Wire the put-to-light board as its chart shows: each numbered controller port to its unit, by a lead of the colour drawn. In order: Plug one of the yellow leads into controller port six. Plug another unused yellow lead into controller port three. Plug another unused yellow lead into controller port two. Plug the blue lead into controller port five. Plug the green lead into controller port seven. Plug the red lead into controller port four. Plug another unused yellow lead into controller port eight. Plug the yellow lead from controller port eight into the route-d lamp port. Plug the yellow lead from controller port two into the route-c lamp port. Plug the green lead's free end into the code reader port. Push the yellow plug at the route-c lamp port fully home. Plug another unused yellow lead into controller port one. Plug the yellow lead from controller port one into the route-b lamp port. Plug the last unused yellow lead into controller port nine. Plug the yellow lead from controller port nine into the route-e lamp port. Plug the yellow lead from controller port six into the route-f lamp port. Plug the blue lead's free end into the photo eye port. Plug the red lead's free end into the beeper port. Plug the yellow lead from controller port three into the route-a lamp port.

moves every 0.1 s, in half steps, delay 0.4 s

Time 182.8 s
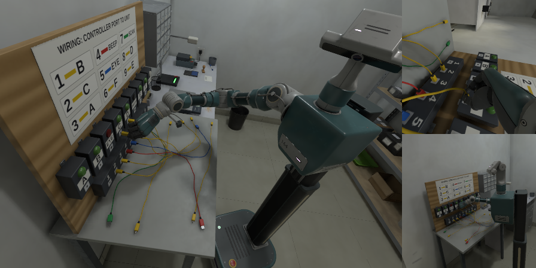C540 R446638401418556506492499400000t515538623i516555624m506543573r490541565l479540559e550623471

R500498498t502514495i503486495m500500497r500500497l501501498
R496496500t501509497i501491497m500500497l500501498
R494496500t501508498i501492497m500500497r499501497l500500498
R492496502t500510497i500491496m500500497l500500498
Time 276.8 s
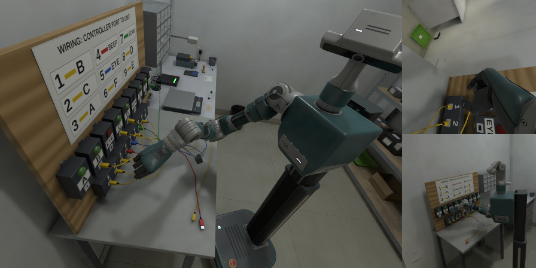C540 R471639353445583511455482413016t515525624i515568625m507544574r490540566l478540560e543647428

R552528491479530483500
R552528491477528483500
R554528493475528485500e559528487
R554528493475528487500e550520505
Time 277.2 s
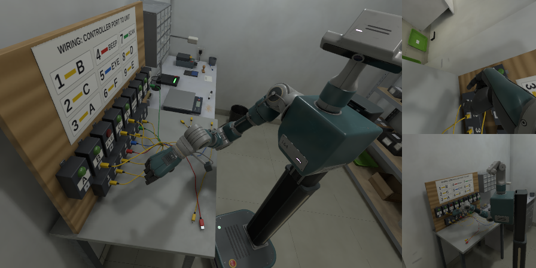C540 R482646351460591509435479427016t515525624i515568625m507544574r490540566l478540560e552654422

R554530493473528487500e555520509
R552530493471526488500e555516515
R552530493471526488500e557514519
R554528493471524489500e563512519
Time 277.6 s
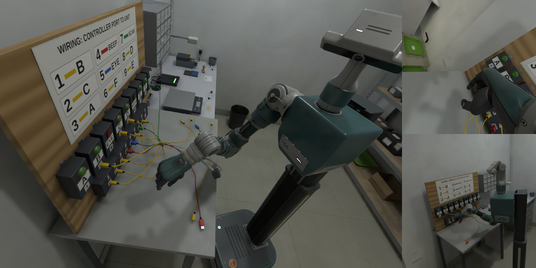C540 R492652350472596500419476446016t515525624i515568625m507544574r490540566l478540560e564660420

R554530493469524490500e561510525
R554530493469524490500e565508523
R552530495469524488500e575506514
R552530495469524488500e573502514
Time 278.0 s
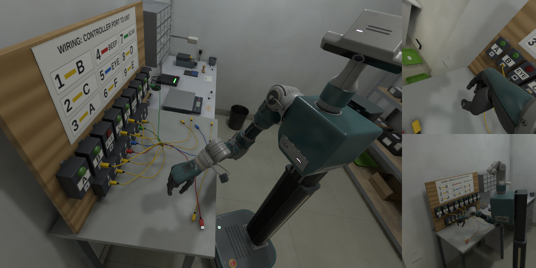C540 R503658348479597485409475467016t515525624i515568625m507544574r490540566l478540560e576663423

R554530493471524488500e565498521
R554530493471524486500e556494527
R552530493471522484500e551492523
R546532496473522483500e557492515
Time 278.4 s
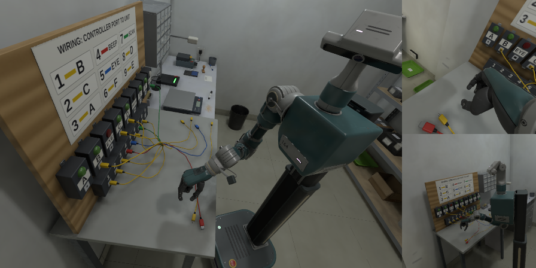C540 R513664347483593467403478488016t515525624i515568625m507544574r490540566l478540560e591664427

R534534496479520485500e554492505
R522534497483516487500e532492506
R510526497487512491500e509496514
R502520500492508494500e497498516
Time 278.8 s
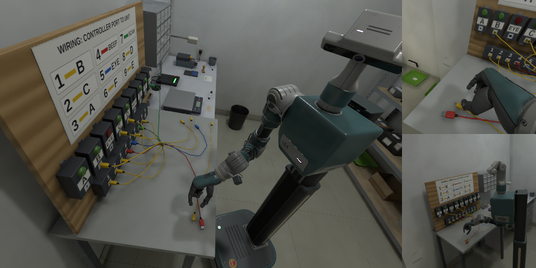C540 R524670345485586451401487508016t515525624i515568625m507544574r490540566l478540560e602663431

R500512500494506496500e496498508
R500508498
R502504498
R502502498500500500500
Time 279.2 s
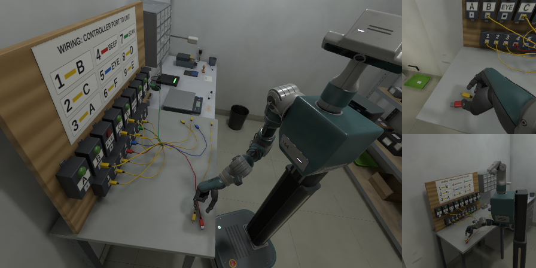C540 R528676344486581443402497519016t515525624i515568625m507544574r490540566l478540560e606662433

R502502500
hold
hold
hold
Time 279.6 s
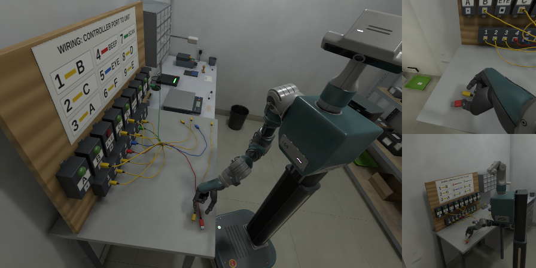C540 R528678344486580442402499521016t515525624i515568625m507544574r490540566l478540560e606662433

hold
hold
R500500498
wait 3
R492510500
R482522503
R476530507500498500500
R476532507
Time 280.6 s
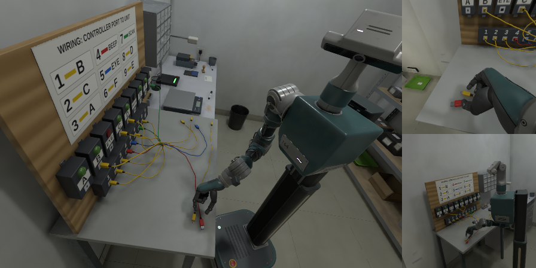C540 R527678344486580442402499521016t515525624i515568625m507544574r490540566l478540560e606662433

R482534505500498500500
R488534501
R496526496
R498516492
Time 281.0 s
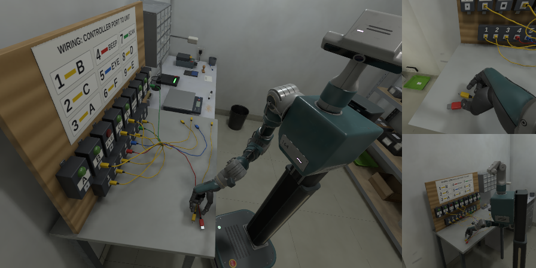C540 R524683345487580441402499520016t515525624i515568625m507544574r490540566l478540560e604662434

R499508490
R500504492
R502500494
R502500496
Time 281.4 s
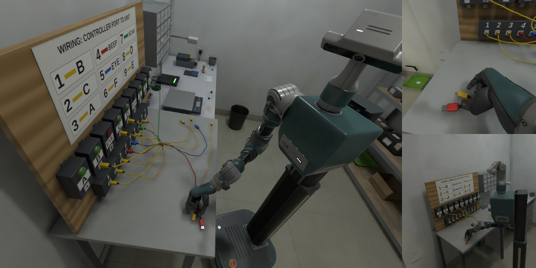C540 R521689345488580441402499520016t515525624i515568625m507544574r490540566l478540560e603662435

R502500496
hold
hold
hold
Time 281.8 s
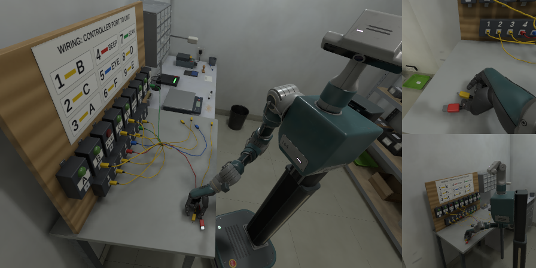C540 R521689344487580441402499520016t515525624i515568625m507544574r490540566l478540560e603662434

Rt500504500i500496500
hold
Ri500495500
Rt500503500i500495500
Rt500503500i500495500
Rt500503500i500495500
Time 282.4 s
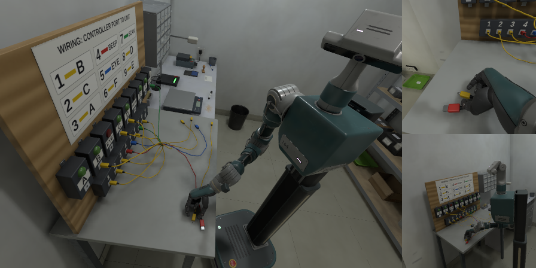C540 R521689344487580441402499520013t515527624i515567625m507544574r490540566l478540560e603662433

Rt500503500i501495500
Rt500503500i501495500
Rt500499500i501497500
Rt500505499i500495498r500500499l500500499
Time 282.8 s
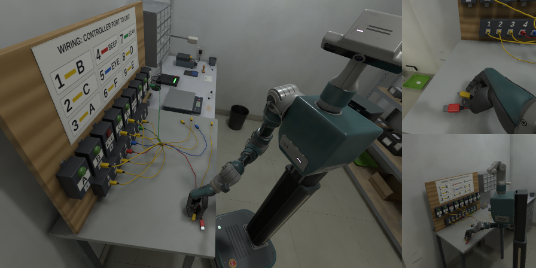C540 R521689344487580441402499520007t515530624i515561625m507544574r490540566l478540560e603662433

Rt501510497i502490496m500500497r500500497l500500497
Rt501515496i502487495l501500497
Rm500500497r500500497
Rm500500497r500500497l501501498
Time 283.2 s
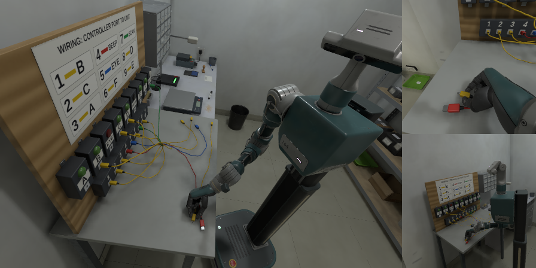C540 R521689344487580441402499520005t515531624i516558626m507544574r490540566l478540560e603662433

R502490498i502487495m500500497l500500498
R500476498m500500497r500500497l500500498
R496462508500502500500m500500497r500500497l500500498e488500507
R489452527500508500500e491498513
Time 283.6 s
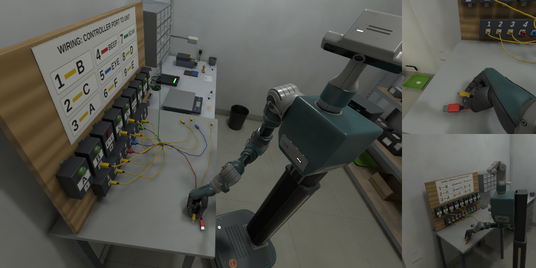C540 R521689344487580441402499520002t515533624i516557625m507544571r490540563l479540557e603662433

R479450551500516500500t502514495m500500497r500501497l500501498e497496518
R472458572500522500500e503492522
R466464586502526500500m500500497l500501498e505490528
R465468592502526498500t502513496m500501498r499501499
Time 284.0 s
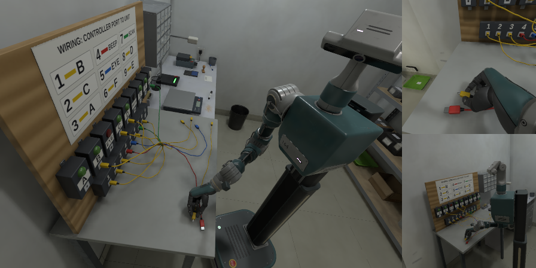C540 R520684345487580441402499521002t515533624i516557625m507544567r491540559l479540554e601662434

R465468592502526498500
R465468590502526498500
R465466588502526500500m500500499r500502499e491492526
R465466590502524500500
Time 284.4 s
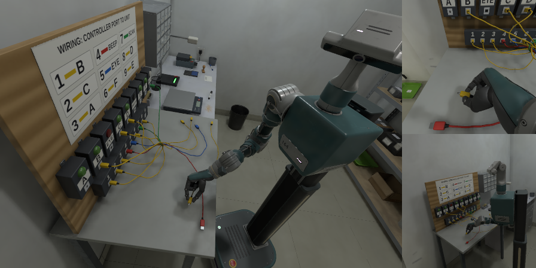C540 R514676361478580444407500536002t515533624i516557625m507544564r491541557l478541552e602660439

R465466590502524498500
R465466590502526498500
R463466588502526500500e481492517
R463466588502526500500e477492521
